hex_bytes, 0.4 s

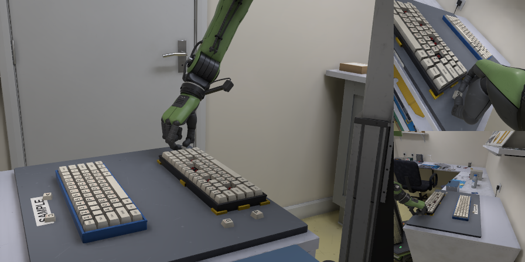R -38 339 1011, -1 100 0, -63 -1 -78, 4, tips 18 33 107, 18 59 108, 7 44 68, -10 41 61. Base. Camera 364, 0 28 96, 100 -1 0

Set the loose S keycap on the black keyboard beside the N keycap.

80380A7A881B7F5789FFF800800800800800800800800800800800800800800800
